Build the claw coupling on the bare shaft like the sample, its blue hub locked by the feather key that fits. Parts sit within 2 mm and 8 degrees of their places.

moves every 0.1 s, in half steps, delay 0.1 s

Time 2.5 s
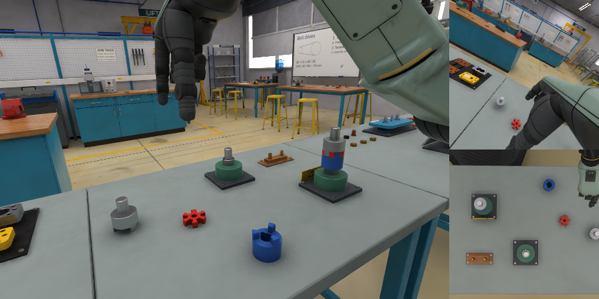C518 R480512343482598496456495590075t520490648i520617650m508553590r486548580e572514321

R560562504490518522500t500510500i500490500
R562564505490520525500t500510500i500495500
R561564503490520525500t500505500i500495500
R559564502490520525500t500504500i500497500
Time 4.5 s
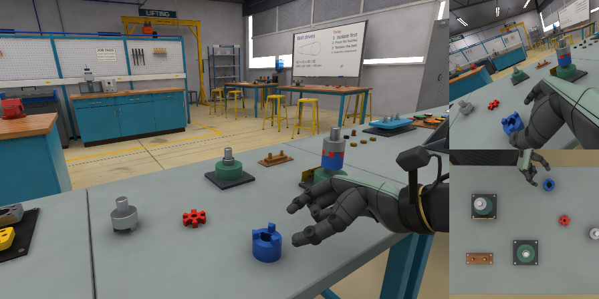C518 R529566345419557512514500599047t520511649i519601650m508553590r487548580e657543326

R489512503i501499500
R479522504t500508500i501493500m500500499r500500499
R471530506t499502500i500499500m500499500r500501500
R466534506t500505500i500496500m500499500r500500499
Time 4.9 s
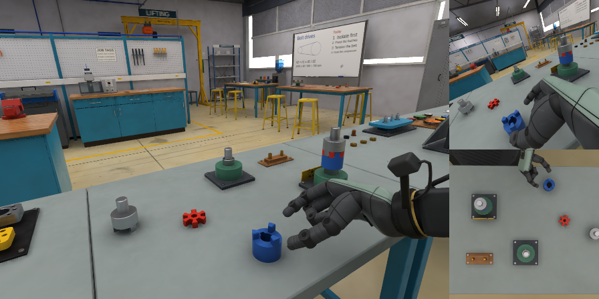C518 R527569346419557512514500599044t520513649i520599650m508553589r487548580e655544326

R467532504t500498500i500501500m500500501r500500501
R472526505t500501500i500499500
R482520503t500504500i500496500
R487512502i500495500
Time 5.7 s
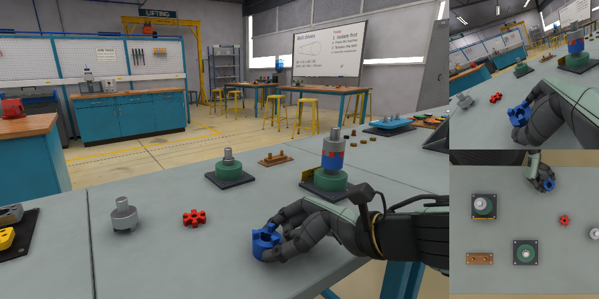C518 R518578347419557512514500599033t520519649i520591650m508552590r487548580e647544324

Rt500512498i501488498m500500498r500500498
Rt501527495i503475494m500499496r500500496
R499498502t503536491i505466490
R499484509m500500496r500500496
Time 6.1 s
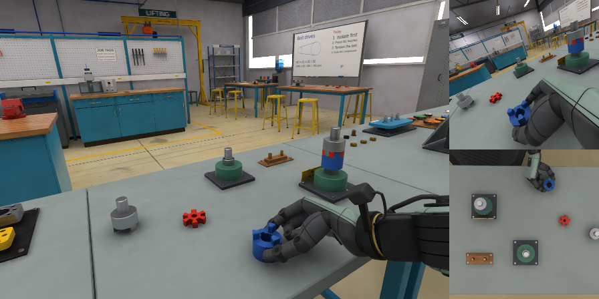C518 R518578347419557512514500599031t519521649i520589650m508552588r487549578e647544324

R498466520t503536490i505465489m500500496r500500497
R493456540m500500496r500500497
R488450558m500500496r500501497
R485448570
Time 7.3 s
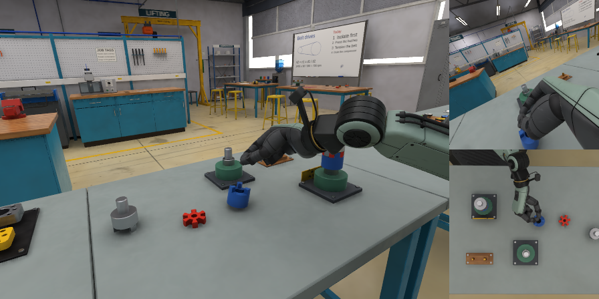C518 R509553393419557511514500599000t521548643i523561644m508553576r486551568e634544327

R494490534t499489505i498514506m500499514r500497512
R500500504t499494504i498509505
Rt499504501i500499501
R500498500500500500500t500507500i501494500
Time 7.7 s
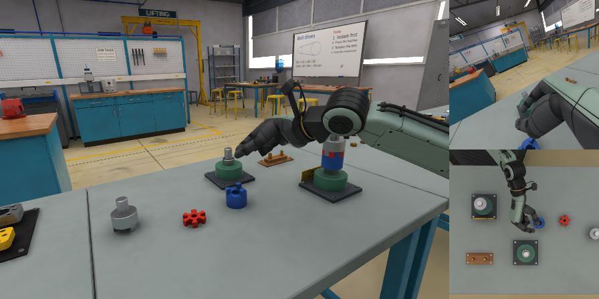C518 R508550400419557511514500599005t520539649i521574651m508552589r486548580e629543330

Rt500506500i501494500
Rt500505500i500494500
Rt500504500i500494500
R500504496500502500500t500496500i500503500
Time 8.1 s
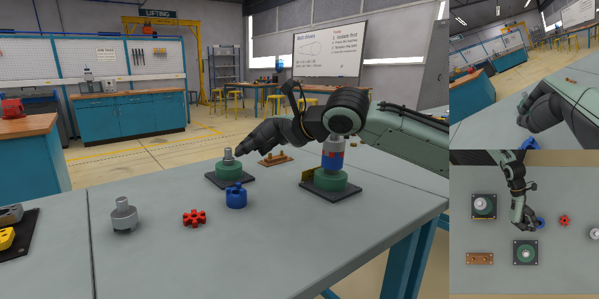C518 R508550400419557511514500599000t520546649i522568651m508552590r486548580e629543330

R503510488500508500500t500491500i499508499
R504514481499518497500t500488500i499512499
R504518477499526497500t500488500i498512500
R503520471501530498500t500488500i499511500
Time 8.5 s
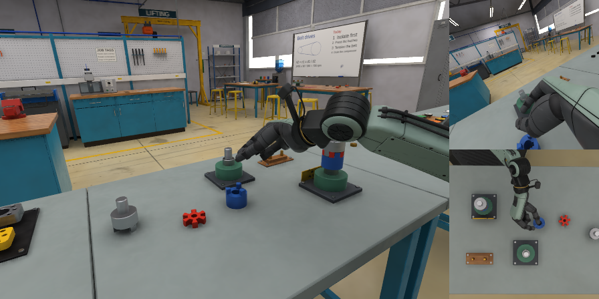C518 R509553397421558519523500597007t520538649i521575650m508553590r486548580e629543329

R503522471499534497500t500489500i499511500
R503520471499536497500t500489500i499511500
R501520470499536497500t500489500i499511500
R500520472498536499500t500489500i500511500
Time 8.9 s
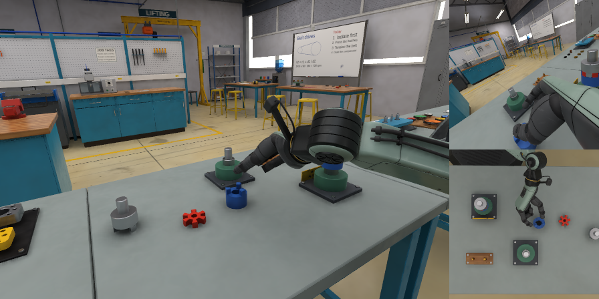C518 R510557392429559539548500588028t519524649i520589650m508553590r486548580e623542327

R500520472498536499500t500489500i500511500
R502522473498534496500i500507500
R501520475498532496500
R501518478498530496500
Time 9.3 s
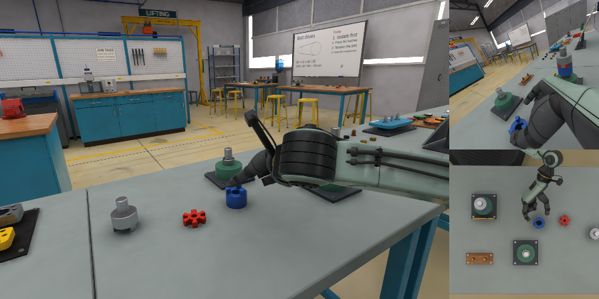C518 R511562386442560556569500572046t519512649i519601650m508553590r486548580e611539326

R501516478497524498500
R501514482498518499500
R503510488498514499500
R502506492498510499500
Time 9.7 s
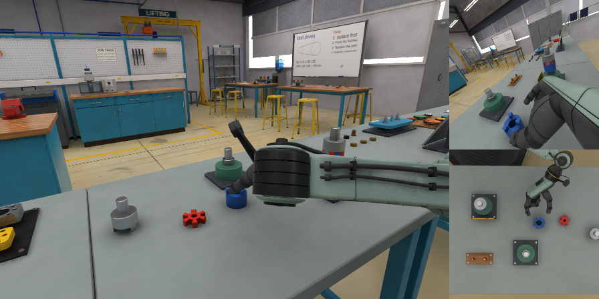C518 R511565382453560564581500559047t519511649i519601650m508553590r486548580e601535324

R500504496
hold
hold
R494512510t500502500i500499500
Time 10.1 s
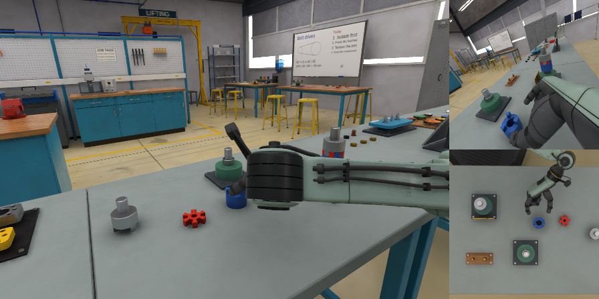C518 R512566381455561565583500556047t519511649i519601650m508553590r486548580e599534324

R486524520
R482530527498500499500t500508500i500493500m500500498r500500499
R479534529t500501500i500499500m500500499r501500500
R480532527t500504500i500496500r500500499
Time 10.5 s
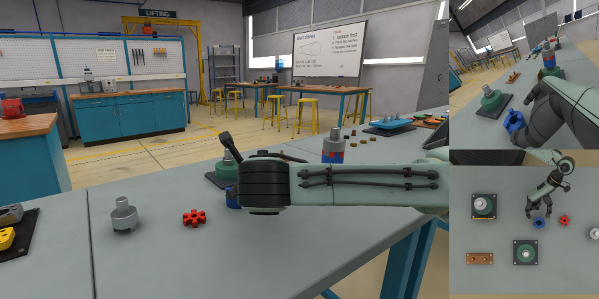C518 R508572386456562565583500556040t519516649i519597650m508553589r487548579e596532325

R484528523t500501500m500500501r500500501
R490520517t500504500i500495500
R493512512t500504500i500495500
R496506507t500504500i500495500
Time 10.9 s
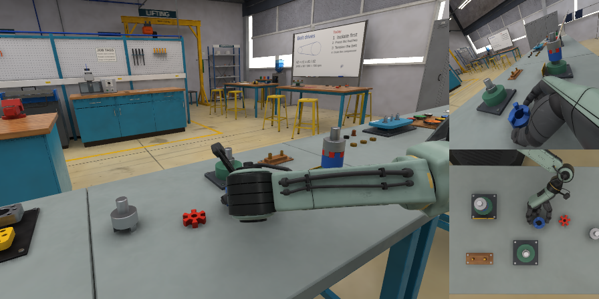C518 R505577391456562565583500556036t519518649i519594650m508553589r487548580e591529327

Rt500504500i500495500
Rt500499500i500495500
Rt501506499i501493499r500500499
Rt502520496i503481496m500500497r500500497
Rt502534492i504469492m500500496r500500496
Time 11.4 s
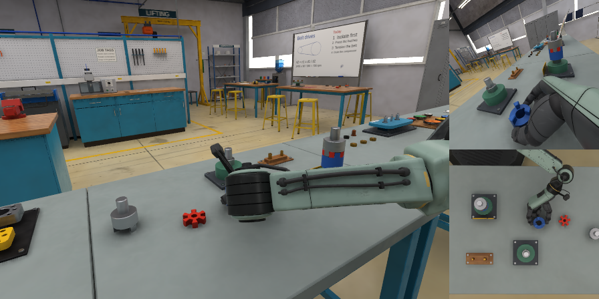C518 R505578391456562565583500556032t520520649i520589650m508553589r487548580e590528328

R500496500t503536490i505467490r500500496
R501484503500496500500t503537490i505465489m500500496r500500496
R500472507500490500500m500500496r500500497
R501466514500482500500m500500496r500500497
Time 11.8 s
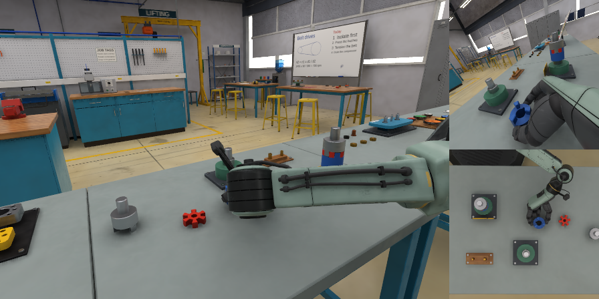C518 R505576392454562564581500558030t519522648i520589650m508553584r487548574e591529328

R502464520500474500500m500500496r500501497
R503466523500468500500
R502468524502464501500m500500497r500501497
R502470524501464503500m500500497r500501497
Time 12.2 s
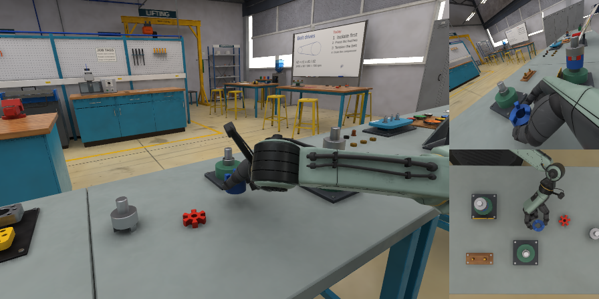C518 R504568396442563552567500574030t519522649i519589650m508553579r487549571e602535329

R502472524501464503500
R501474526502464501500m500501498r500501498
R501476526502464501500
R501478526502464501500
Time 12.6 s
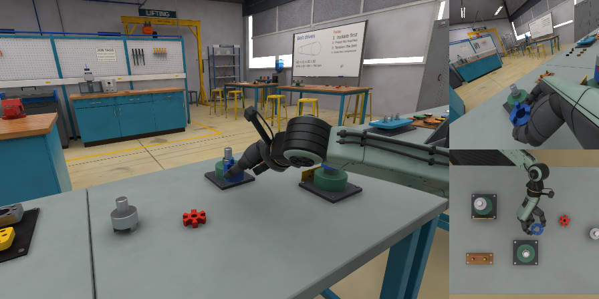C518 R504562401430563534544500590030t519522649i519589650m508553576r487551568e615540331

R500478528499464502500
R500480528499464502500
R500480528502466501500
R499482530502466501500
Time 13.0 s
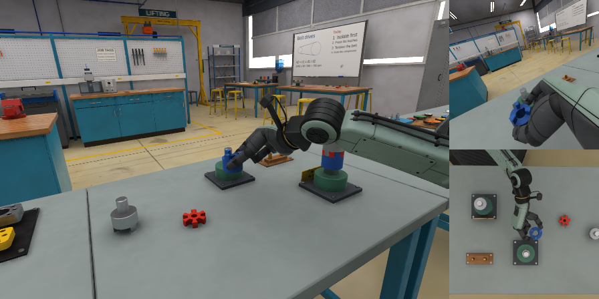C518 R503558406423563513517500599030t519522649i519589650m508554576r487551567e622541333

R497482529499464502500
R497482529499464502500
R498482531499464502500
R498482531500464500500
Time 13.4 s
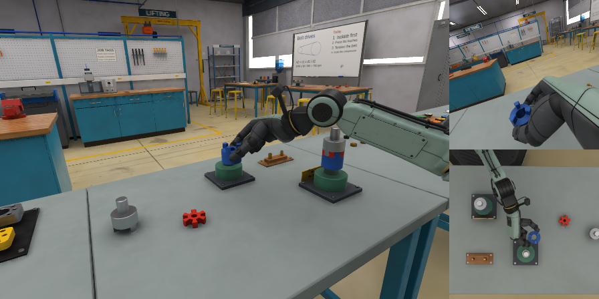C518 R503554411422562491489500599030t519522649i519589650m508554576r487551567e623541338

R495482532500464500500
R495486532498464499500
R494484534499464502500
R494484534499464502500
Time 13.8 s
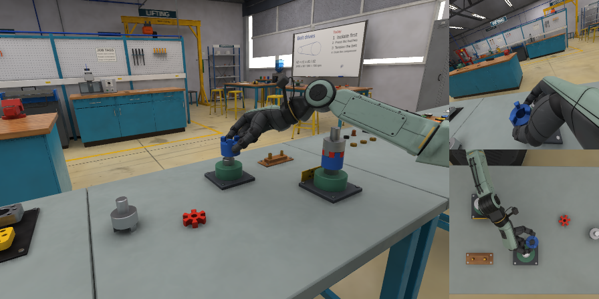C518 R502551417428562470462500593030t519522649i519589650m508554576r487551567e619538348

R496486535498464499500
R494488538500464500500
R494490538500466500500
R495494536498470499500
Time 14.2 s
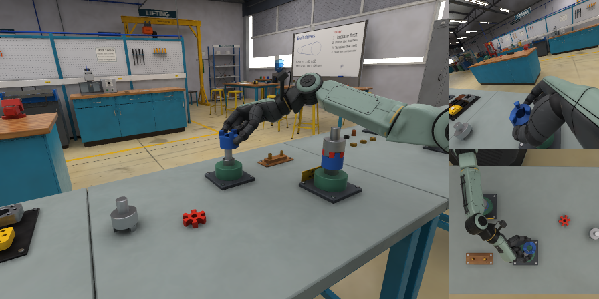C518 R501548425438562451438500579030t519522649i519589650m508554576r487551567e612531363

R493498535500472500500
R495504529500478500500
R498506524500484500500
R498510515501488498500
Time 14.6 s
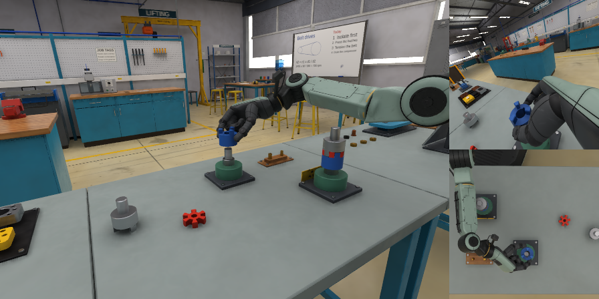C518 R500549431449561440424501565030t519522649i519589650m508554576r487551567e606520377

R499510509
R501506503
R502500501500500500500
hold
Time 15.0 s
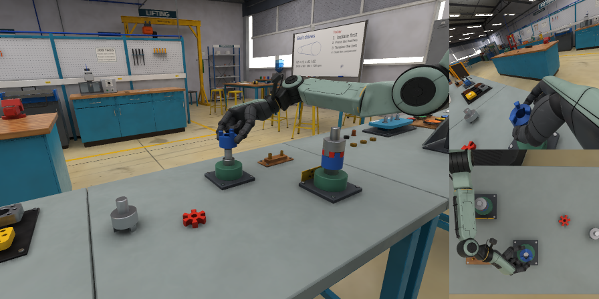C518 R500550433452562438421501562030t519522649i519589650m508554576r487551567e603515382

hold
R501500498
R499502497
R499504497499500502500
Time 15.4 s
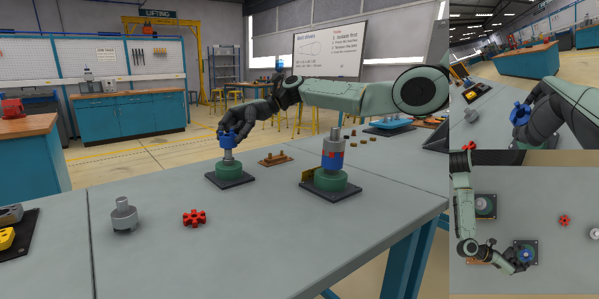C518 R500550433452562438421501562030t519522649i519589650m508554576r487551567e603515382

R498508499
R500510500
R500508500
R502510501
